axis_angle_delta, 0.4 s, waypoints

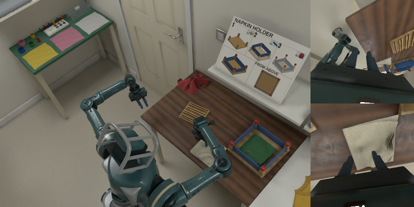R 486 -55 819, 0 -6 -100, 5 -100 6, 56. L 400 375 901, 0 -42 -91, 80 -55 25, 26. Base. Camera -168 -657 2369, 33 53 -78, 73 -67 -14

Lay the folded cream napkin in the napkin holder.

right position: 0.1 1.7 -1.7; rotation: -0.41 0.91 -0.06 0.4
left position: 0.0 0.0 0.0
base: 0.0 0.0 0.0
